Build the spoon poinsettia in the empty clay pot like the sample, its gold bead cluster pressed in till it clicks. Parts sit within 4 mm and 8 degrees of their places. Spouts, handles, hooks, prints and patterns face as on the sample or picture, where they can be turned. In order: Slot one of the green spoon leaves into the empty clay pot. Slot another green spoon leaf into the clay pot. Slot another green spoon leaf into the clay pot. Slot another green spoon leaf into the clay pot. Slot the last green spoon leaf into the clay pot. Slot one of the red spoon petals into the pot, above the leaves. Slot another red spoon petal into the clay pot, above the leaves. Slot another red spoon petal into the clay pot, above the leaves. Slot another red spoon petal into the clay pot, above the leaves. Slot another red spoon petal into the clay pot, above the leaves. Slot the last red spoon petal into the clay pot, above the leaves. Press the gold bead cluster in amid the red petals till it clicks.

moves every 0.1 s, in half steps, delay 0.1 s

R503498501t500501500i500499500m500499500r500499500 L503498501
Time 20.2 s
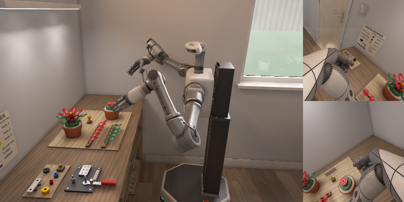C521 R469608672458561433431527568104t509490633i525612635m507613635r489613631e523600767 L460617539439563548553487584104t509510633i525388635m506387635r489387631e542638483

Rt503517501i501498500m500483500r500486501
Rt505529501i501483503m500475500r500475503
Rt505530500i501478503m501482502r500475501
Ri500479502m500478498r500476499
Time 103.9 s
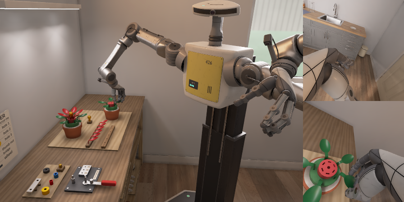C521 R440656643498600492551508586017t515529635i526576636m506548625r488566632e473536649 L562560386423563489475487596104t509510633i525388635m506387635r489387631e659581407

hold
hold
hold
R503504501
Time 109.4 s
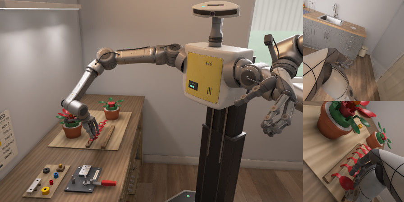C521 R415675553530595495492508599022t514525634i525578636m506548625r489570631e438567584 L563560385423563489475487596104t509510633i525388635m506387635r489387631e659582407

R501516502
R501518502
R501518502
R501514502
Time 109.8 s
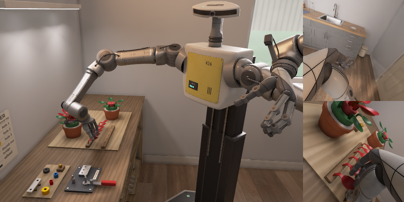C521 R415678553530595495492508599022t514525634i525578636m506548625r489570631e438569582 L562560385423563489475487596104t509510633i525388635m506387635r489387631e659582407

R501512502
hold
hold
hold
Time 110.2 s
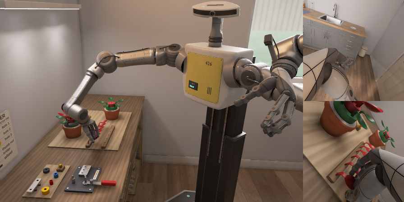C521 R415681553530595495492508599022t514525634i525578636m506548625r489570631e438571582 L562560385423563489475487596104t509510633i525388635m506387635r489387631e659582407

Rt500502501i501498500r500498500
hold
Rt500503500
Rt501505500i500498500r500498500
Rt501505500
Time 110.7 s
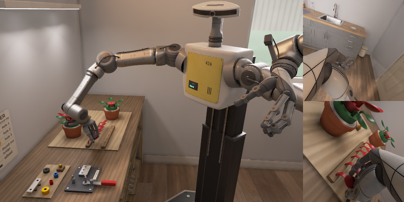C521 R415681553530595495492508599019t515527635i526576636m506548625r489568631e438571582 L562560385423563489475487596104t509510633i525388635m506387635r489387631e659582407

Rt501505500
Rt501507499r500498500
Ri500498500
Rt501507499
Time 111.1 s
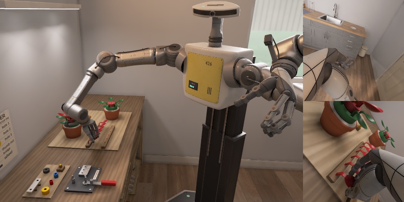C521 R415680553530595495492508599016t515530635i526576636m506548625r489567632e438571582 L562560385423563489475487596104t509510633i525388635m506387635r489387631e659582407

Rt501507499
hold
hold
R501488502
R501476502
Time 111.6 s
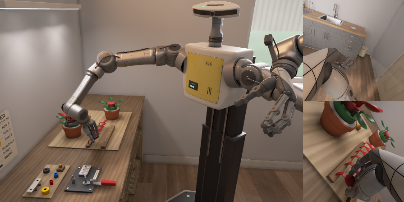C521 R415680553530595495492508599016t515531636i526577636m506548625r488568632e438571582 L562560385423563489475487596104t509510633i525388635m506387635r489387631e659582407

R501468502
R502464504
R502456506502498499500
R501446508502496499500
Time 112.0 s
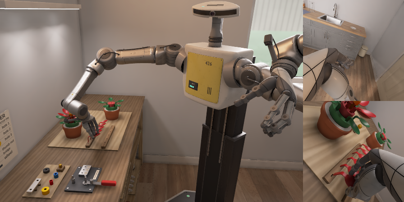C521 R415675554530595495492508599015t515531636i526577636m506548625r488568632e438567584 L562560385423563489475487596104t509510633i525388635m506387635r489387631e659582407

R502434516500488500500
R506426530499478498500
R507426549499470498500
R509432565501466497500
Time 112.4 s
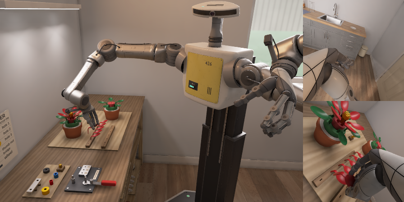C521 R416659558531595499480507598015t515531636i526577636m506548625r488568632e438556590 L562560385423563489475487596104t509510633i525388635m506387635r489387631e659582407

R509442576501464497500e520440565
R510450582501462497500
R511458586501462497500
R513466590501464497500
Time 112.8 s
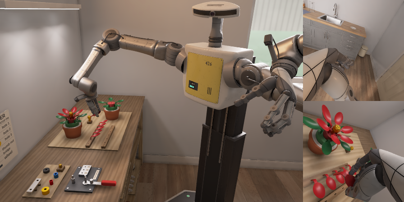C521 R418647575531595508454508588015t515531636i526577636m506548625r488568632e443543606 L562560385423563489475487596104t509510633i525388635m506387635r489387631e659582407

R511472591501464497500
R512476592501462497500
R512478594502462499500
R514482594502464499500
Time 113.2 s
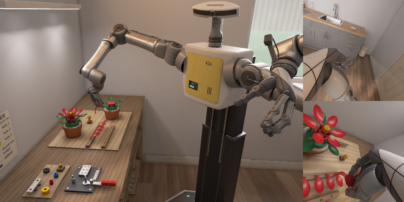C521 R420642592529594515434508575015t515531636i526577636m506548625r488568632e453536625 L562560386423563489475487596104t509510633i525388635m506387635r489387631e659582407

R514484594502464499500
R513486596502462499500
R513488596502462499500
R515490595502464499500
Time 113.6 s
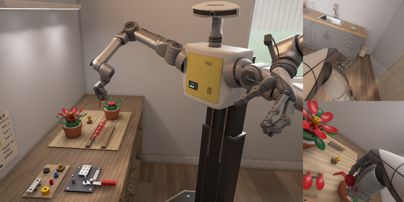C521 R422639613524594524416508553015t515531636i526577636m506548625r488568632e469534644 L562560386423563489475487596104t509510633i525388635m506387635r489387631e659581407

R515492595502464499500
R515494595500464500500
R515494595500464500500e603504557
R515494595502462499500
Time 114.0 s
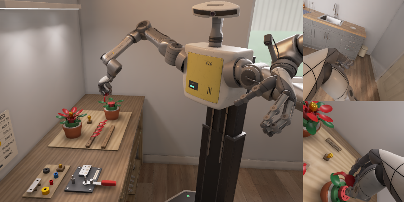C521 R425637636517594531404509525015t515531636i526577636m506548625r488568632e489533659 L562560386423563489475487596104t509510633i525388635m506387635r489387631e659581407

R514496594502462499500
R514498592500466500500
R512498583501474502500e546476507
R510498573501480502500e519464494
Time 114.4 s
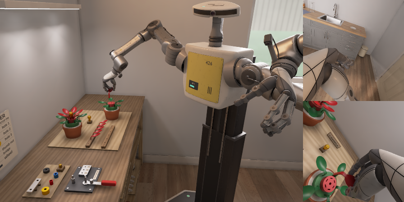C521 R428637656509593535400509500015t515531636i526577636m506548625r488568632e508532666 L562560386423563489475487596104t509510633i525388635m506387635r489387631e659581407

R508498553e502466488
R505498535500496500500e496480491
R502500516
R502498506
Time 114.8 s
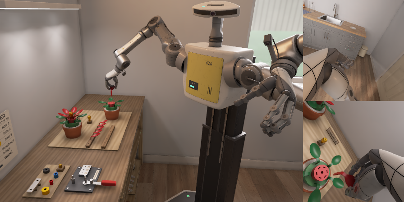C521 R429637666506593536401509492015t515531636i526577636m506548625r488568632e510526665 L562560386423563489475487596104t509510633i525388635m506387635r489387631e659581406

R503498501
hold
R503502501
R503516501
R503530501498498501500
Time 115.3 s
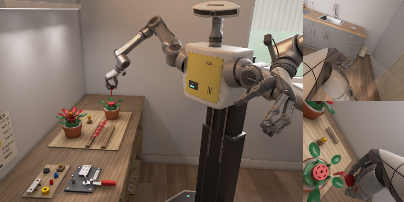C521 R429637666506593536401509492015t515531636i526577636m506548625r488568632e510526665 L562560386423563489475487596104t509510633i525388635m506387635r489387631e659581406

R501538502
R501538502500498500500
R503534501500498500500
R503526501
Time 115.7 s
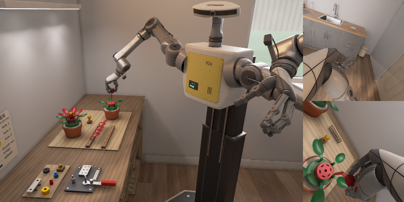C521 R429645666505593536401509491015t515531636i526577636m506548625r488568632e505529664 L562560386423563489475487596104t509510633i525388635m506387635r489387631e659581406

R503520501
R503514501
hold
R502500499
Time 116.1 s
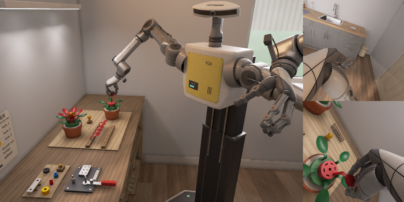C521 R429650667505593536401509491015t515531636i526577636m506548625r488568632e501531664 L562560386423563489475487596104t509510633i525388635m506387635r489387631e659581407

hold
hold
hold
R503504501
R503508501
